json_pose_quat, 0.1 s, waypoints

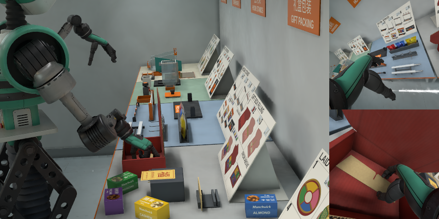R 412 31 17, 0 0 -100, 87 -50 0, 48, tips 16 18 124, 24 80 125, 6 83 125, -10 41 59, -21 40 53. L 417 478 368, -1 -1 -100, -100 0 1, 96, tips 15 12 123, 21 -106 124, 4 -106 125, -13 -107 122, -28 -104 102. Base. Camera -198 -1546 697, 40 88 -26, 90 -43 -6
{"right": {"position": [0.412, 0.031, 0.017], "rotation": [0.001, 0.865, 0.502, 0.001], "gripper": 0.048, "thumb": [0.016, 0.018, 0.124], "index": [0.024, 0.080, 0.125], "middle": [0.006, 0.083, 0.125], "ring": [-0.010, 0.041, 0.059], "little": [-0.021, 0.040, 0.053]}, "left": {"position": [0.417, 0.478, 0.368], "rotation": [0.004, 0.707, -0.707, -0.001], "gripper": 0.096, "thumb": [0.015, 0.012, 0.123], "index": [0.021, -0.106, 0.124], "middle": [0.004, -0.106, 0.125], "ring": [-0.013, -0.107, 0.122], "little": [-0.028, -0.104, 0.102]}, "base": [0.000, 0.000, 0.000]}

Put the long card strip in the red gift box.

{"right": {"position": [0.412, 0.031, 0.015], "rotation": [0.002, 0.864, 0.504, 0.003], "gripper": 0.033, "thumb": [0.016, 0.023, 0.124], "index": [0.024, 0.076, 0.126], "middle": [0.006, 0.081, 0.125], "ring": [-0.010, 0.041, 0.063], "little": [-0.021, 0.040, 0.056]}, "left": {"position": [0.418, 0.478, 0.368], "rotation": [0.000, 0.707, -0.707, 0.000]}}
